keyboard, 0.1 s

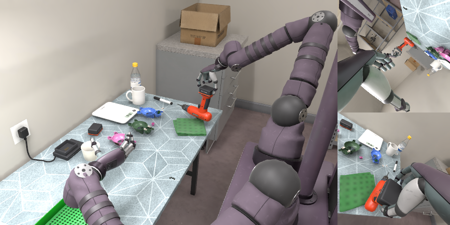R 208 621 1327, 0 100 0, -75 0 66, 40, tips 17 4 140, 15 80 141, 6 38 65, -9 37 57, -23 36 52. L -197 599 845, -24 -16 96, -96 -13 -26, 102, tips 15 17 139, 21 -100 141, 4 -100 140, -12 -101 136, -28 -103 121. Camera 1505, 1 50 87, 100 -2 0

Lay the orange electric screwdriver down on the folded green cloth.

R> a1 f1 s1 x15 L> x1
